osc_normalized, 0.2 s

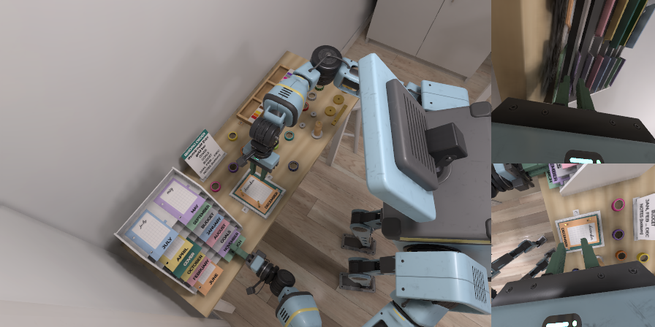R 545 -41 214, 11 23 -97, 91 -42 0, 30. L 603 187 53, 90 -43 1, -1 2 100, 14. Base. Camera 417 404 1224, 16 -42 -89, -98 -18 -9

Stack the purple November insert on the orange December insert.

[0.000, 0.000, 0.000, 0.000, 0.000, 0.000, 0.46, 0.068, -0.031, -0.002, 0.000, 0.000, 0.000, 0.75, 0.000, 0.000, 0.000]
